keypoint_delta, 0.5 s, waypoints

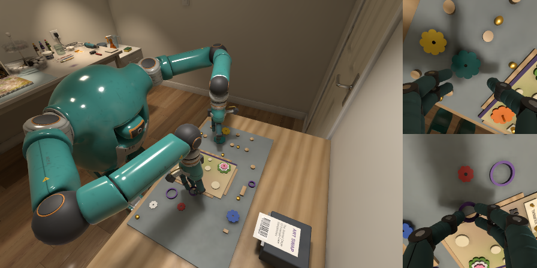R -45 577 364, 0 100 0, -64 0 77, 14, tips 0 -16 146, 12 15 147, -12 15 147. L 52 578 634, -1 100 0, 6 0 -100, 50, tips 0 34 145, 12 -33 146, -12 -33 146. Base. Camera 641, -2 67 74, 100 3 0

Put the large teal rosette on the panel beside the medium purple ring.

R542500595491499511509499490t500506498i500493497m500496499 L511505510502500495504500504t500500500i500500500m500500500
